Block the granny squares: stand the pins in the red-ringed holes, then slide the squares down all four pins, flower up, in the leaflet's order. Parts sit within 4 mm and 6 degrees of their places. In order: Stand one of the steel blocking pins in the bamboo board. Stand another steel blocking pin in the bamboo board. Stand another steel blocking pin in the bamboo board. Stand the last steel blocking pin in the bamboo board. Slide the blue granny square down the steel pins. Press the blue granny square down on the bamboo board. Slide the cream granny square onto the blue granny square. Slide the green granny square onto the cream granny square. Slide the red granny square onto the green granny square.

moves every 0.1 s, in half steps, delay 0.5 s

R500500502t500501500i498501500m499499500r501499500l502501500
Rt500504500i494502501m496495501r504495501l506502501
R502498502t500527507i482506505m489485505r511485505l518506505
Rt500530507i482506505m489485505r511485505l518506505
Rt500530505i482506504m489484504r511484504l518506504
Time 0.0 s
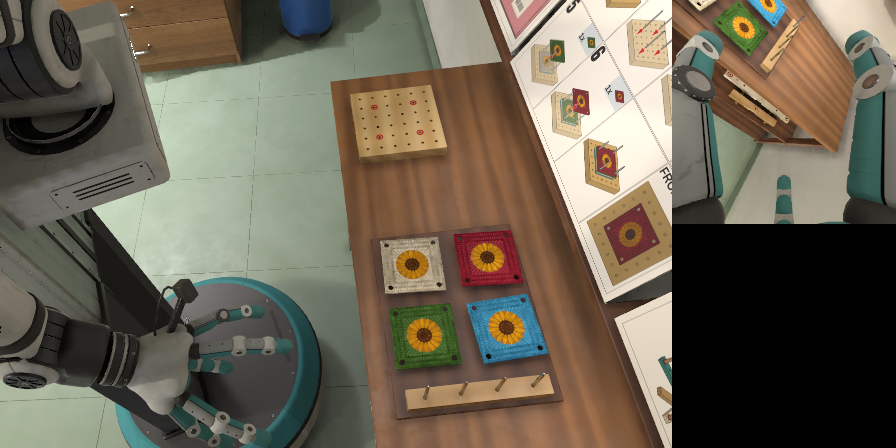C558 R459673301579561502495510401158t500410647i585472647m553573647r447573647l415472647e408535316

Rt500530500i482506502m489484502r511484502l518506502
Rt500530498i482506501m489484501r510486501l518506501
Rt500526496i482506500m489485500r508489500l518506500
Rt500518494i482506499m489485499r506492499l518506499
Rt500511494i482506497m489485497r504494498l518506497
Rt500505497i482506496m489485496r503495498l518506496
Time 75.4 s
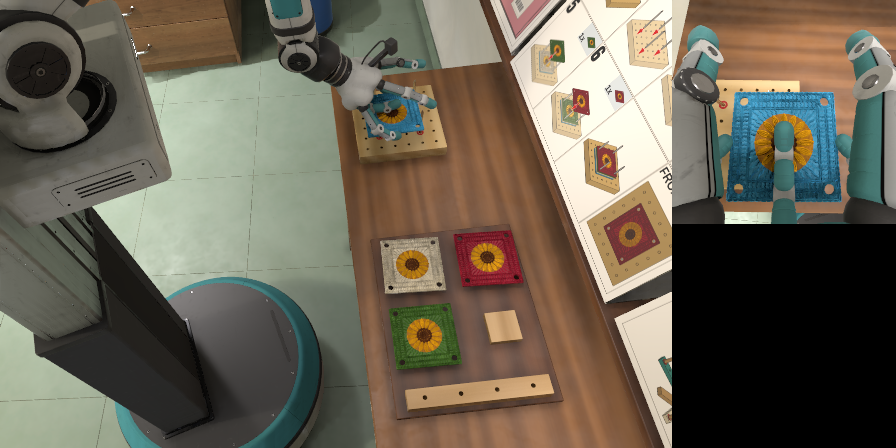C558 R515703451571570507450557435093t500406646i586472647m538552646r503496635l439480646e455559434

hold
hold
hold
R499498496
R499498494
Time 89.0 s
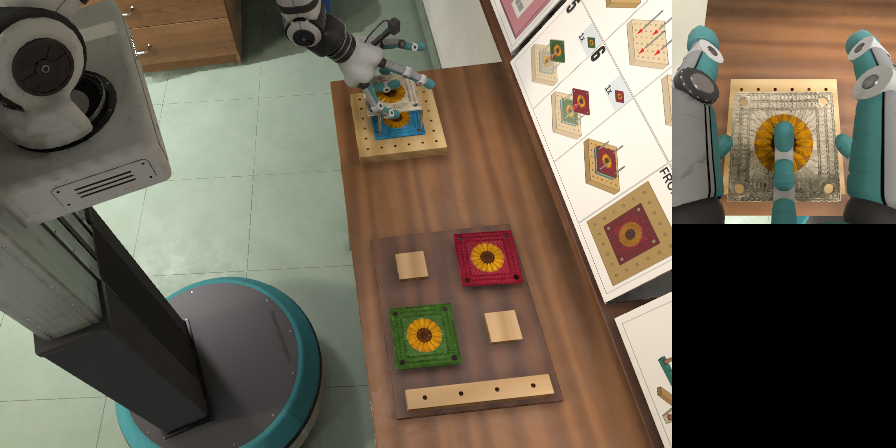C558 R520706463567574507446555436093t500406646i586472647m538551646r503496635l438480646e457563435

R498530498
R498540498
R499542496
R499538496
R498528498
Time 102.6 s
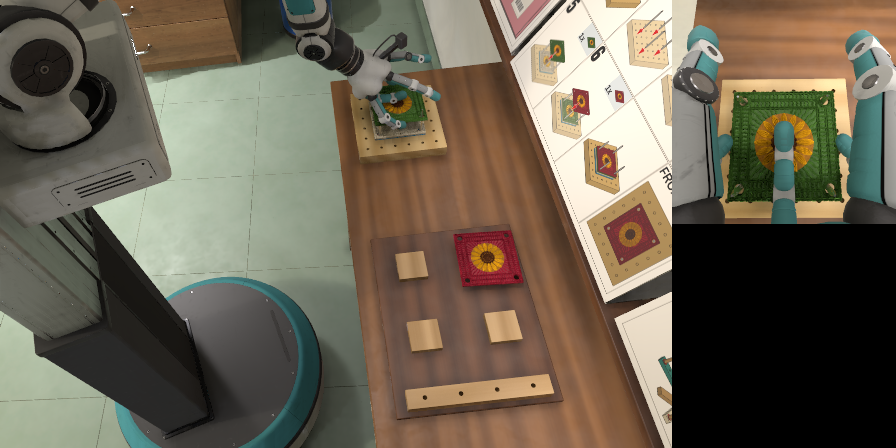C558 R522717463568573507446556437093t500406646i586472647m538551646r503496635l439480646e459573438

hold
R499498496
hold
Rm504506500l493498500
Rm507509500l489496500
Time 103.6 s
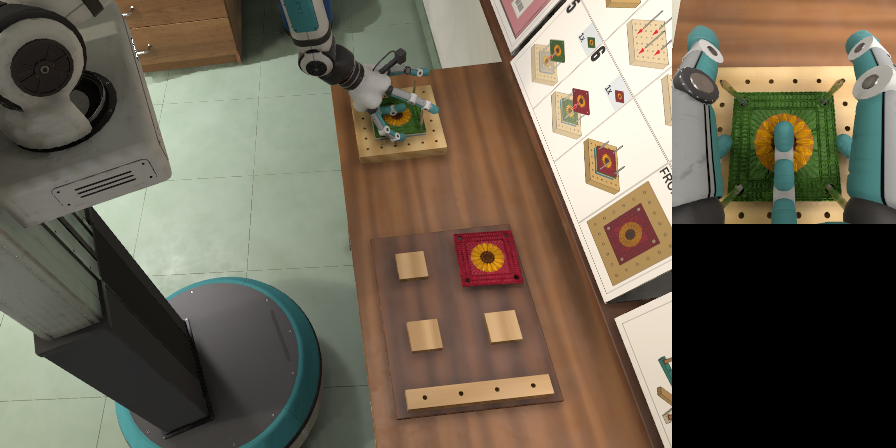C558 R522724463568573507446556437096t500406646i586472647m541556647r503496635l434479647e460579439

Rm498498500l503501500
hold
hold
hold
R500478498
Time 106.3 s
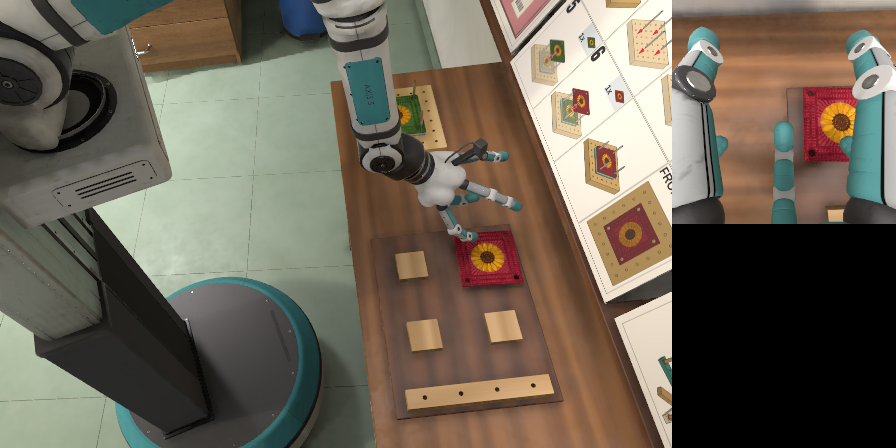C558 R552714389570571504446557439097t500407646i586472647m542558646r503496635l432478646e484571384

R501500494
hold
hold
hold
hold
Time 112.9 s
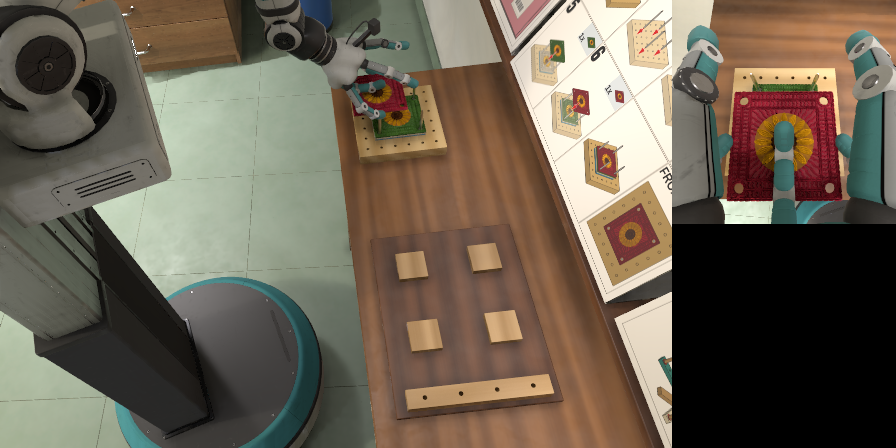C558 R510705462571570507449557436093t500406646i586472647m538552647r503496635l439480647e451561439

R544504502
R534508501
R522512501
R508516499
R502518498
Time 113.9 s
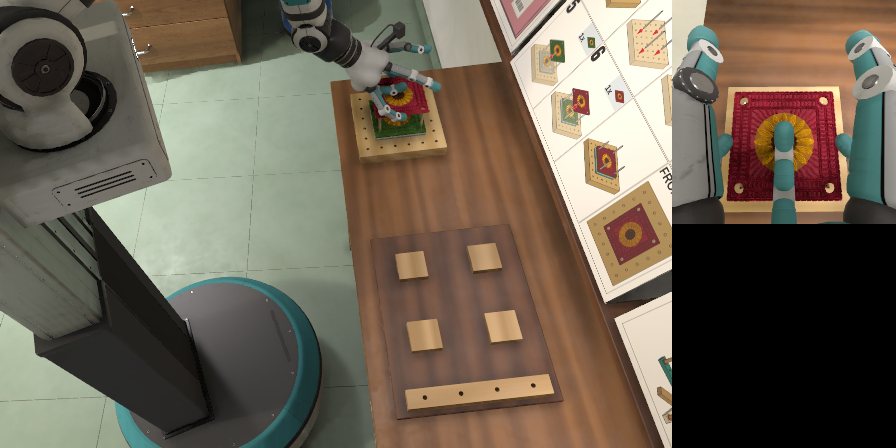C558 R521710463570571506448557436093t500406646i586472647m538552647r503496635l439480647e457567437

R498534498
R498526498
R500516498
R498508498
R498502498
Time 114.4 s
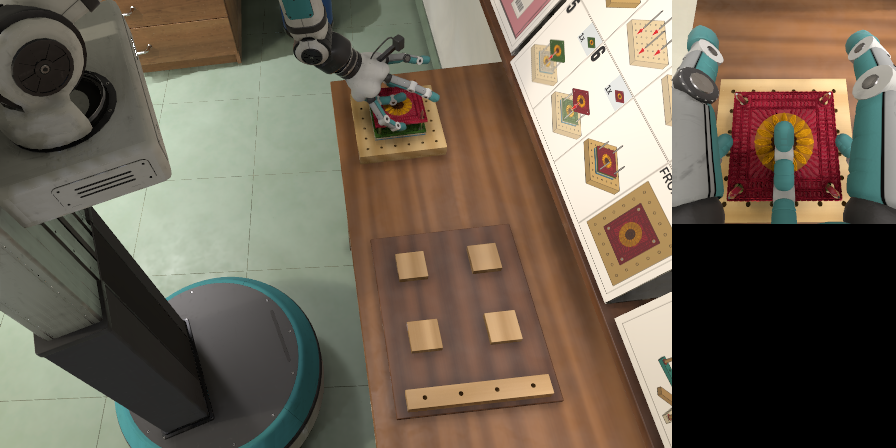C558 R522718463570571506448557436093t500406646i586472647m538552647r503496635l439480647e459575439

hold
hold
Rm505506500l493498500
Rm507509500l489496500
Rm508511499l487496499
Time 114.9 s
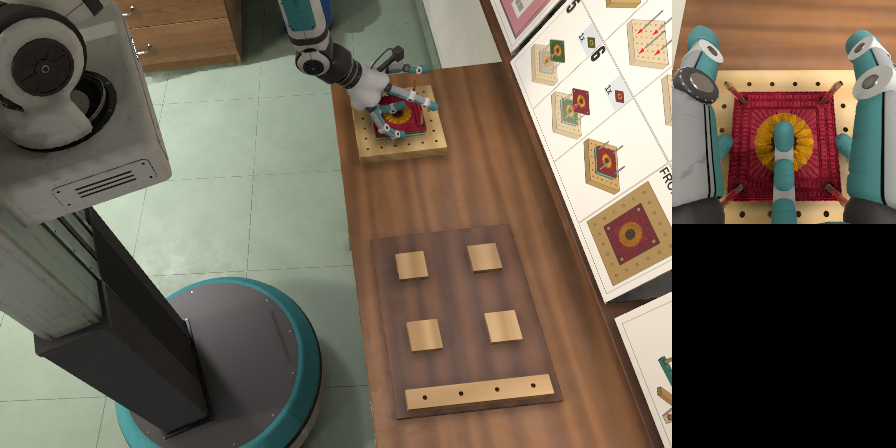C558 R521722463570571506448557436093t500406646i586472647m538552647r503496635l439480647e460579440

Rm504506499l493498499
Rm499500500l501500500
Rm497497500l504501500
Rt500501500
Rm498498500l502501500
hold
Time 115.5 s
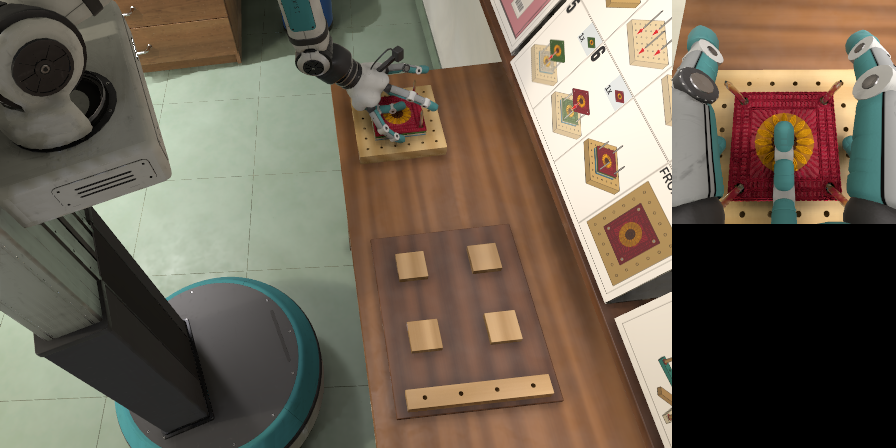C558 R521722463570571506448557436101t500406646i586472647m546562646r503496635l428476646e460579440

hold
R500478498
R498456498
R496426497
R492406497t500499500
R477398495
R455406492
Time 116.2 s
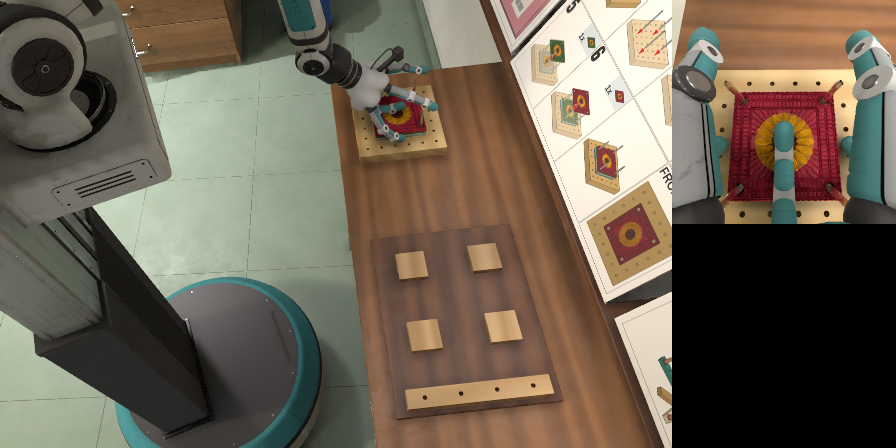C558 R521722463570571506448557436097t500408646i586472647m542558646r503496635l431478646e459578439

R430428492
R418454493t500501500
R431478490
R455492492
R478498495
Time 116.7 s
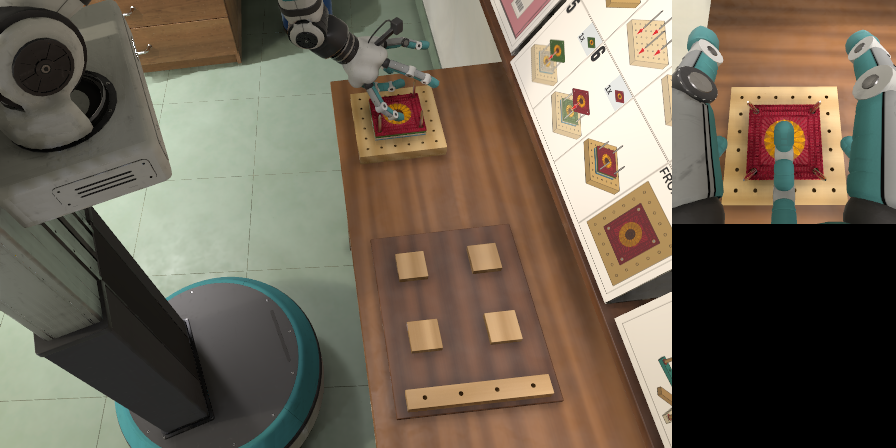C558 R518701463570571507448557436098t500406646i586472647m542558646r503496635l431478646e452557435

hold
R498498498
hold
hold
Rt500499500
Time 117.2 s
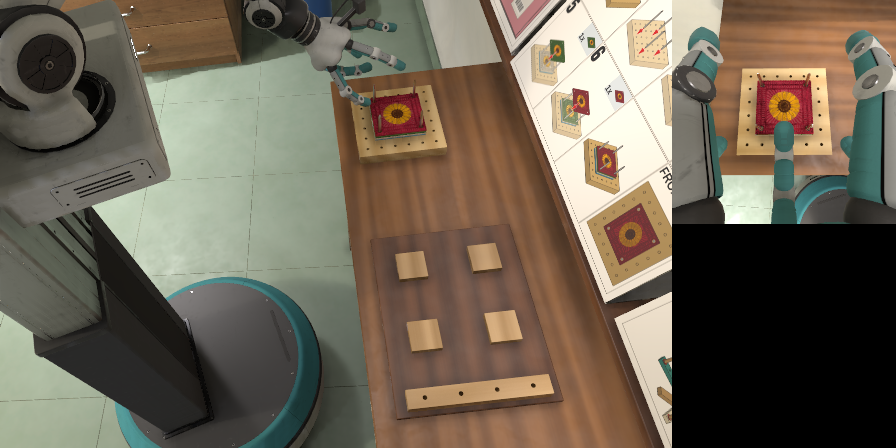C558 R502692461570571507448557436097t500408646i586472647m542558646r503496635l431478646e443549436

hold
hold
hold
Rt500501500
hold
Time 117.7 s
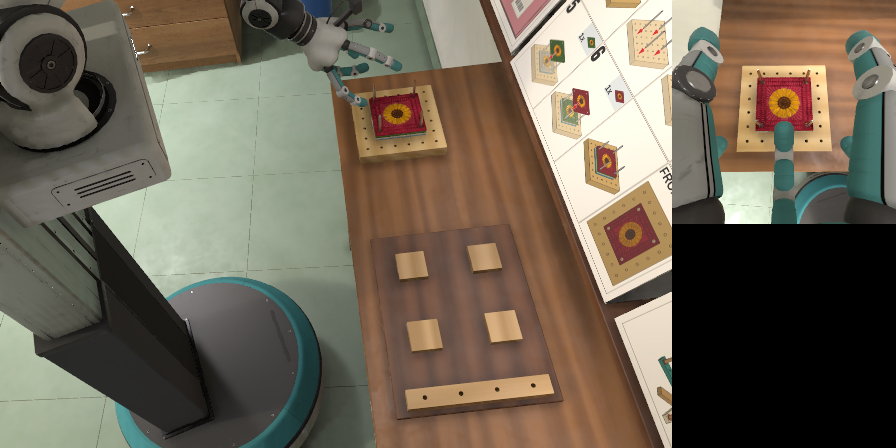C558 R502692461570571506448557436097t500407646i586472647m542558646r503496635l431478646e443549436

hold
hold
hold
hold
hold
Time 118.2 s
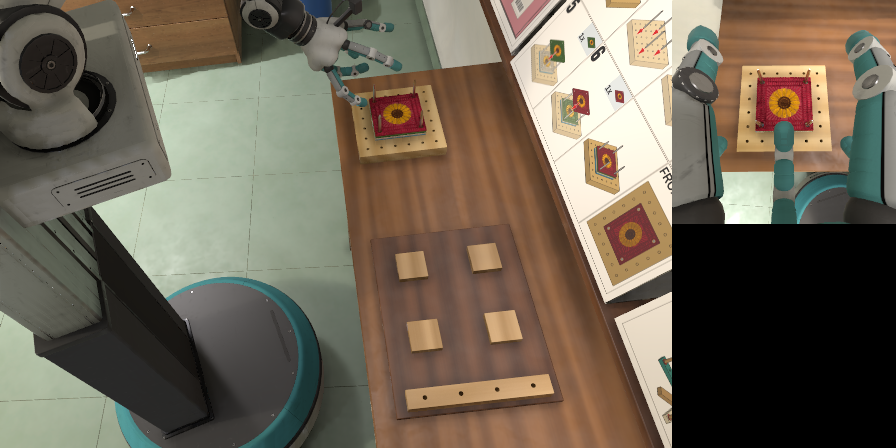C558 R502692461570571506448557436098t500407646i586472647m542558646r503496635l431478646e443549436

done
